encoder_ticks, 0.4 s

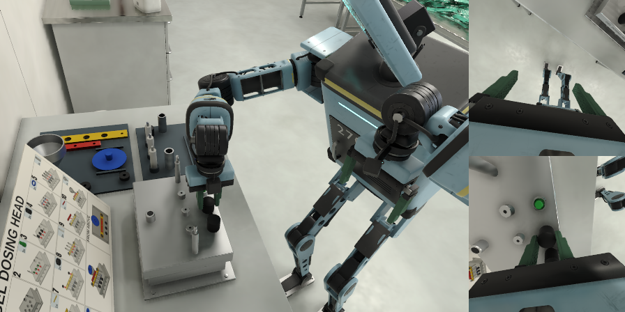R joints 102 26 -71 90 76 -102 167, 542 -120 916, 0 1 -100, -96 28 0, 33. L joints 142 45 -81 122 120 -102 82, 361 176 1122, -1 0 -100, 0 -100 0, 110. Torso joints 406. Base. Camera 882 387 1612, -48 -59 -65, -82 57 8
3205,2341,1242,3073,2917,891,3948,33,3664,2558,1122,3434,3417,886,2979,110,406,0,0,2048

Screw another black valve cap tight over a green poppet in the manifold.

3220,2349,1222,3072,2937,908,3489,46,3665,2558,1122,3434,3417,885,2979,110,406,0,0,2048
